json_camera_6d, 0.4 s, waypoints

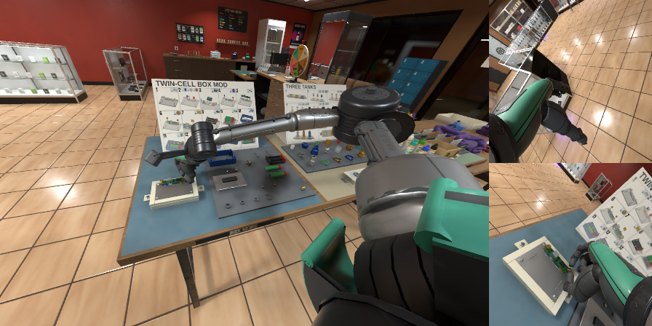R -188 50 526, -13 78 61, -60 -55 58, 4, tips 17 34 105, 20 60 108, 7 44 72, -10 41 65, -21 40 58. L -550 45 29, -9 81 59, 95 25 -20, 96, tips 15 12 123, 21 -106 124, 4 -106 125, -13 -107 122, -28 -104 102. Base. Head -40 30. Camera 400, 9 -81 -59
{"right": {"position": [-0.188, 0.050, 0.526], "rotation": [-0.787, 0.296, -0.541, -0.604, -0.551, 0.576], "gripper": 0.004, "thumb": [0.017, 0.034, 0.105], "index": [0.020, 0.060, 0.108], "middle": [0.007, 0.044, 0.072], "ring": [-0.010, 0.041, 0.065], "little": [-0.021, 0.040, 0.058]}, "left": {"position": [-0.550, 0.045, 0.029], "rotation": [0.306, -0.538, 0.786, 0.948, 0.250, -0.198], "gripper": 0.096, "thumb": [0.015, 0.012, 0.123], "index": [0.021, -0.106, 0.124], "middle": [0.004, -0.106, 0.125], "ring": [-0.013, -0.107, 0.122], "little": [-0.028, -0.104, 0.102]}, "base": [0.000, 0.000, 0.000], "head": [-0.704, 0.522]}

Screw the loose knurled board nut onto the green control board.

{"right": {"position": [-0.188, 0.049, 0.526], "rotation": [-0.787, 0.296, -0.541, -0.603, -0.552, 0.575], "gripper": 0.000, "thumb": [0.010, 0.039, 0.105], "index": [0.025, 0.053, 0.107], "middle": [0.007, 0.044, 0.072], "ring": [-0.010, 0.041, 0.065], "little": [-0.021, 0.040, 0.058]}, "left": {"position": [-0.550, 0.045, 0.029], "rotation": [0.306, -0.538, 0.786, 0.948, 0.250, -0.198], "gripper": 0.096, "thumb": [0.015, 0.012, 0.123], "index": [0.021, -0.106, 0.124], "middle": [0.004, -0.106, 0.125], "ring": [-0.013, -0.107, 0.122], "little": [-0.028, -0.104, 0.102]}, "base": [0.000, 0.000, 0.000], "head": [-0.703, 0.523]}
